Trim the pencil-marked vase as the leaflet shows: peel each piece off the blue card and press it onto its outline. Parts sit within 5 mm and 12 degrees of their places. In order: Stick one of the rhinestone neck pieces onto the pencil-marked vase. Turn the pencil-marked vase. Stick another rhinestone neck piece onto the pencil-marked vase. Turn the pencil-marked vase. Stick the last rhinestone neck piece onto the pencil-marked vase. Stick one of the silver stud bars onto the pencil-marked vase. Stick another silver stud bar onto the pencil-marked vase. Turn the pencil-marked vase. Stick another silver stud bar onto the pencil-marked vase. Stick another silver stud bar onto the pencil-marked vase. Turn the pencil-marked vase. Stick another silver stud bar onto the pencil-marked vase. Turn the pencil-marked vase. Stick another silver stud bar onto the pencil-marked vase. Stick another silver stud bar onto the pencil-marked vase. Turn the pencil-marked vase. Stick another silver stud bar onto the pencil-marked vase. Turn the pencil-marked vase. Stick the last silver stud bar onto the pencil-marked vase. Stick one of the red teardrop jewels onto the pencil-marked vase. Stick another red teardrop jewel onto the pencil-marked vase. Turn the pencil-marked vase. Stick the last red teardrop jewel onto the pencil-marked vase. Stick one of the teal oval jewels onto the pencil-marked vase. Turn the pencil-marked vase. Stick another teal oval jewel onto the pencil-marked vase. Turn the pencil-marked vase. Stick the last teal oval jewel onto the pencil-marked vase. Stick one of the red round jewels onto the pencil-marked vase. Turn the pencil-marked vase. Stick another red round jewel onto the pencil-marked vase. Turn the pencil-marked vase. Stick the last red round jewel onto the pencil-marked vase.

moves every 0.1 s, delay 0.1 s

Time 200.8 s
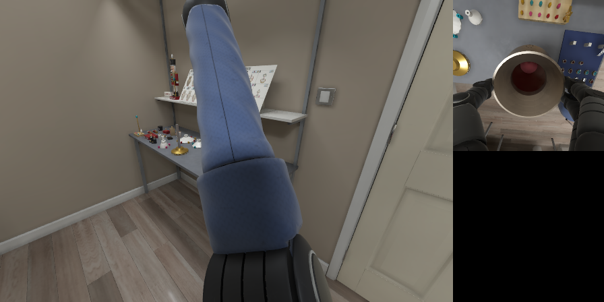C523 R480565507500600499569500428120t500425677i515568678m485568679e486464384 E428522

R500494498501539500500
R501495498501534500500
R502495499501526500500
R500495499500518500500
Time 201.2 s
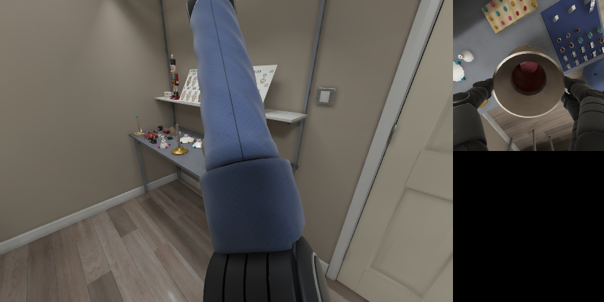C523 R480565507500600500519500402120t500425677i515568678m485568679e489462382 E428522

R500496497500511500500
R498497495
R497497494
R499497496
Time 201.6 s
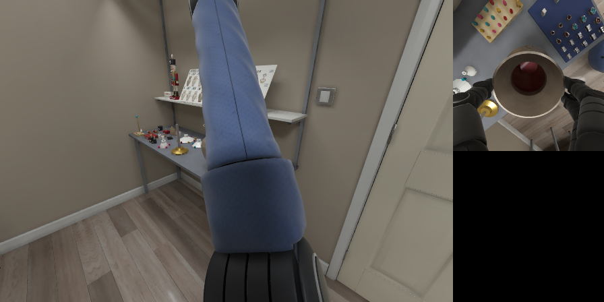C523 R479566506500600500500500400120t500425677i515568678m485568679e490461381 E428522

hold
R501497499
R501497499
hold
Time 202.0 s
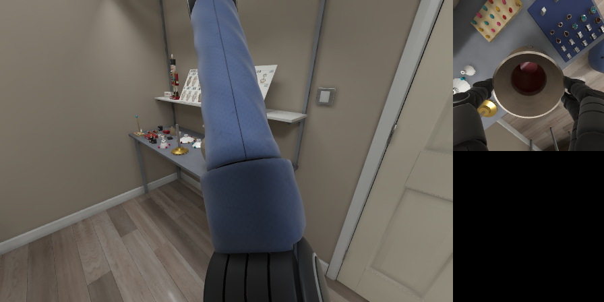C523 R479566506500600500501500400120t500425677i515568678m485568679e489461381 E428522

R500496498
R500496498
hold
R501496499
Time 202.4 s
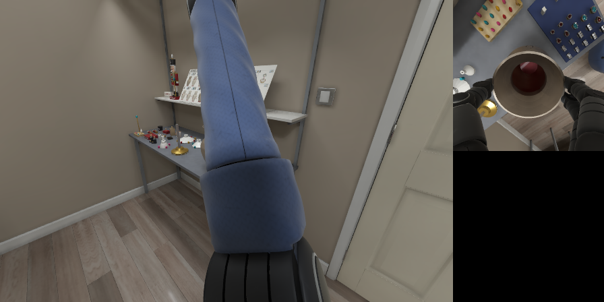C523 R479567506500600500501500400120t500425677i515568678m485568679e489461381 E428522

hold
hold
hold
R501498498500501500500t500508501i500493500m500494500
Rt500499500i500500501m500500501
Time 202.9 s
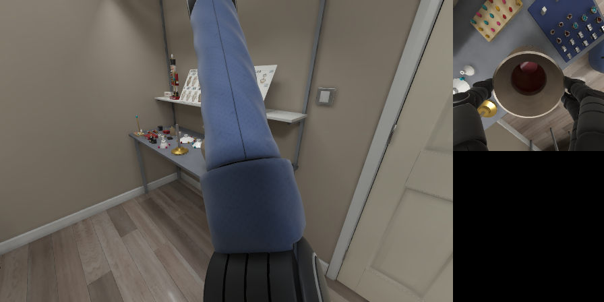C523 R479567506500600500501500400120t500425677i515568678m485568679e489461381 E428522

Rt500499500i500502500m500501500
R500496499t500498500i500503500m500503500
R500491499t500497500i500503500m500503500
R501484499t500494500i500509500m500508500
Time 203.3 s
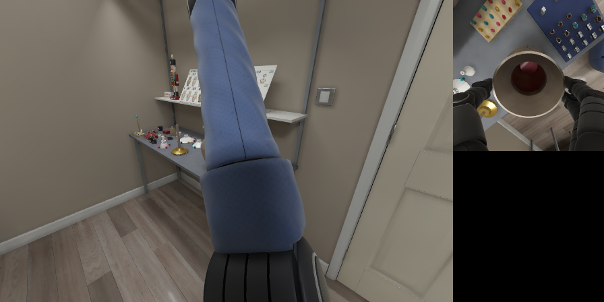C523 R479567506500600500500500400126t500423677i515571678m485571678e489461382 E428522

R501475498i500511500m500511500
R501472498i500509499m500510499
R501480498t500500501i500503500m500504499
Rt500501500i500499500m500499500
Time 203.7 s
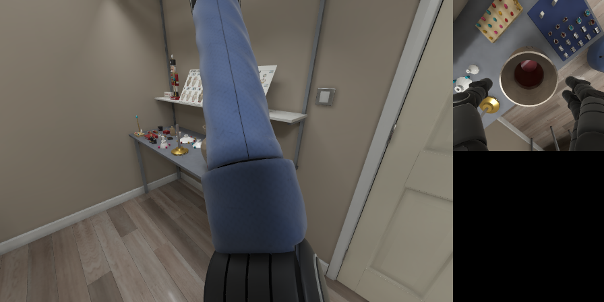C523 R479558506500600500500500400143t500417677i515583678m485582678e491459380 E428522

Ri500498500
R500499499
R502497498500498500500t500504500i500496500m500496500
R512491495501493500500t500511500i500488500m500488500
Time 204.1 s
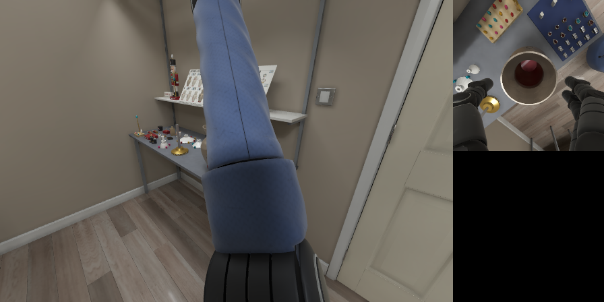C523 R479557506500600499500499400140t500418677i515581678m485581678e491459380 E428522

R525486492502488499500i500488500
R537483487504481499500t500508500i500488500m500489500
R544483483504475498500t500505500i500488500m500488500
R545488480504473498500t500504500i500488500m500488500e497489486
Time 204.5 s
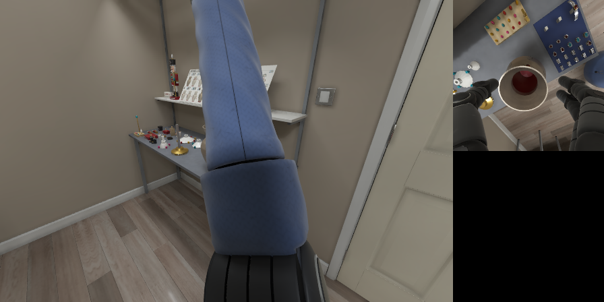C523 R490553503501600504522503402114t500430677i515566678m485567678e492455376 E428522

R543495480504473497500t500506500i500488500m500488500e493492488
R540501480504473497500t500507500i500488500m500488500
R537505480504473497500t500509500i500488497m500488499
R534509479503473497500t500509500i500488492m500488494
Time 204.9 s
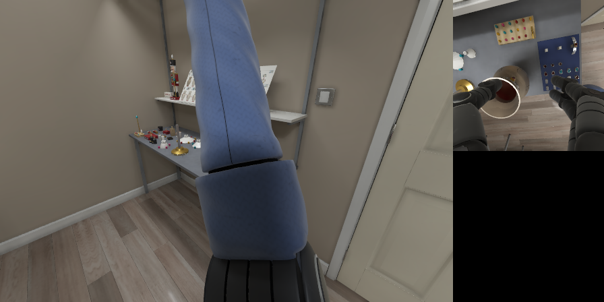C523 R507552496501599511558508419092t500437677i515551678m485552678e488449368 E428522

R533514479503473496500t500509500i500487486m500488488
R531518479503472496500t500509500i500488486m500487484
R529520479503472497500t500510496i500489490m500489488
R529523480503473497500t500511490i500490496m500490494
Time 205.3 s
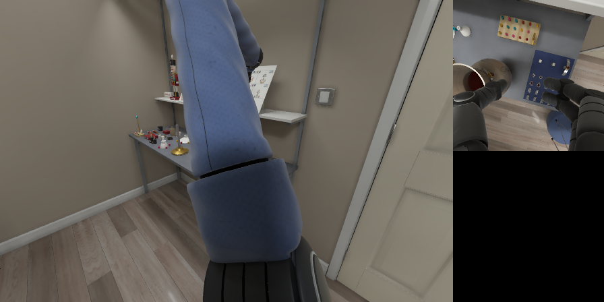C523 R520558488501599516585508449063t500449677i515534663m485535664e479450366 E428522

R528525481503473497500t500512485i500490499m500491498e490513514
R526527482503473496500t500512486i500493500m500489500e493515516
R525529483503473496500t500510491i500495500m500495500
R524530484503473496500t500507497i500495500m500495500
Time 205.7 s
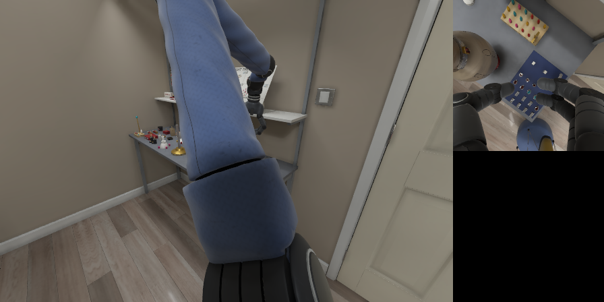C523 R531570481498598520599505486036t500465660i515524660m485523660e473454369 E428522

R523531486503473497500t500506500
R523532487502473497500t500505500
R523533487502472497500t500508500e511521527
R523533489502472497500e514521528
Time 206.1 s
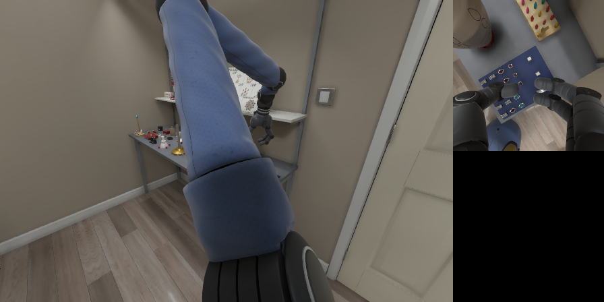C523 R540583475494597522597500525024t500473659i515519660m485520660e472462377 E428522

R523533490502472497500t500502500e516523529
R523533493502473497500t500501499i500499499m500498499e518526530
R522533495502473497500t500502500i500501500m500499500e520527530
R522532497502473497500t500502499i500499499m500499499e522528530
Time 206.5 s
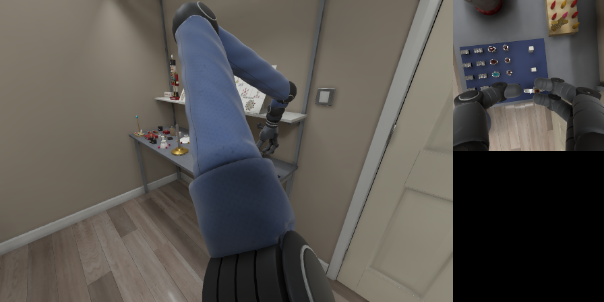C523 R549598472489597522579495561019t500477659i515519660m485519660e477470388 E428522

R521531498502473497500t500502500i500501500m500501500e524528529
R518526499501477498500
R514518499501483499500
R508508499501491499500
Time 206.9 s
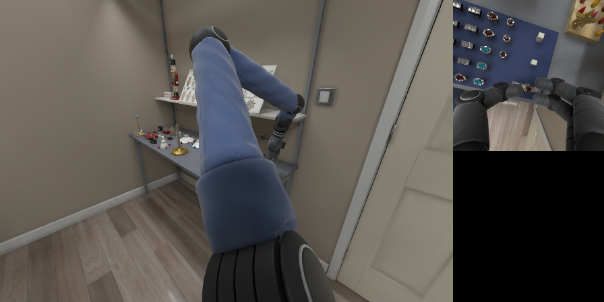C523 R557611472485597519552492585018t500479658i515520660m485519660e485480398 E428522

hold
hold
R501509498500501501500
R502519497
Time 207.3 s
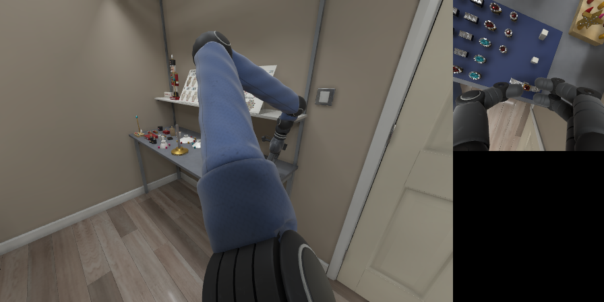C523 R558612472485597519548491587018t500479658i515520660m485519660e487483400 E428522

R502521497
R500514498
R499507498
R500503499
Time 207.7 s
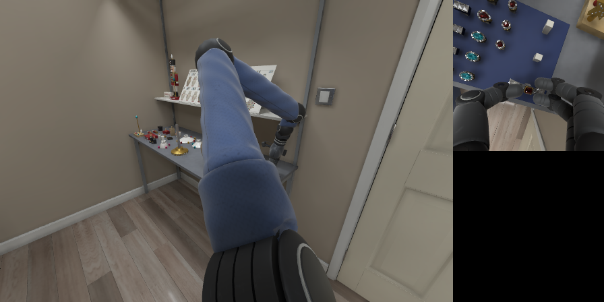C523 R558620471484597518549492587018t500479658i515520660m485519660e488486403 E428522

hold
hold
hold
Rt500504500i500496500m500496500
Rt500505500i500495500
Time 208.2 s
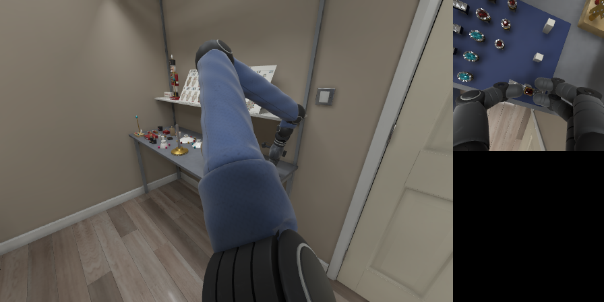C523 R558621471484597519549491587017t500480658i515520660m485519660e488487403 E428522

Rm500495500
Rt500503500i500495500m500495500
Rt500503500i500495500m500500501
Rt500498500i500495500m500501500
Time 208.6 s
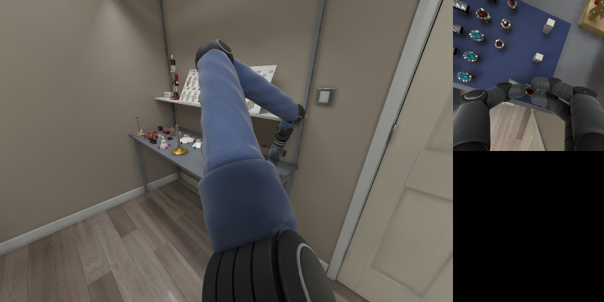C523 R558621471484597519549491587008t500484659i515514660m485516661e488487403 E428522

Ri500495500
Ri500495500
Rt500503499i500500499m500498499
Rt500505498i500500499m500496498
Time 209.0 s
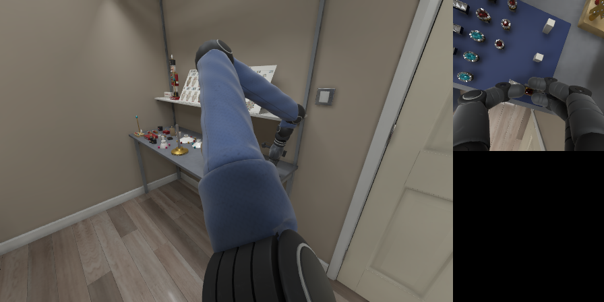C523 R558621471484597519549491587007t500482659i515508660m485516660e488487403 E428522

Rt500504500i500499500m500497500
Rt500501500i500500501m500499500
Rt500502499i500499500m500498499
Rt500503498i500499499m500496498
hold
R500494498t500504498i500498499
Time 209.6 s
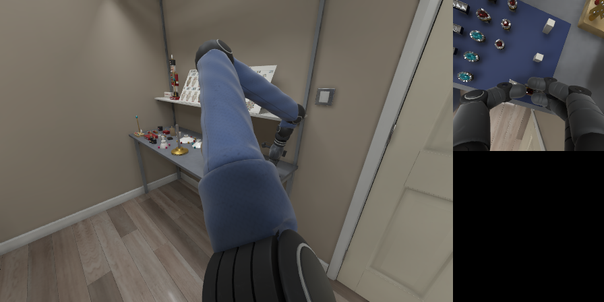C523 R558621471484597519549491587004t500485659i515508659m485516661e488487403 E428522

R500488498
R500481499m500495498
R498477499501501500500e502491494
R484477499507507499500
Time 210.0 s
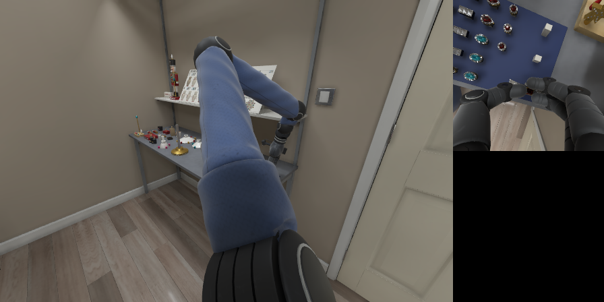C523 R558616471484597519549491587003t500485659i515506659m485516661e487485402 E428522

R467479499514513498500
R454477497519516497500
R450475496521516496500e429486460
R451474495521516496500e426491456
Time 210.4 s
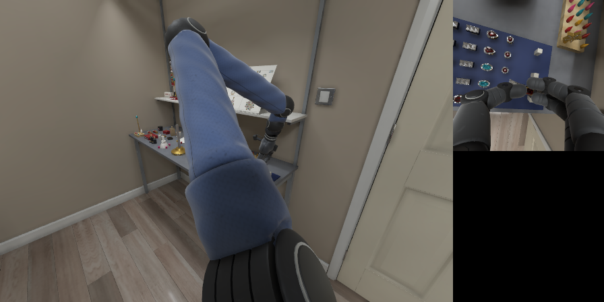C523 R547608472490593537561476576003t500485659i515506658m485516661e470477391 E428522

R451473495521515497500e424500454
R452473495521513497500e422510453
R453473496521512497500e420520451
R454473496521512498500e420531449
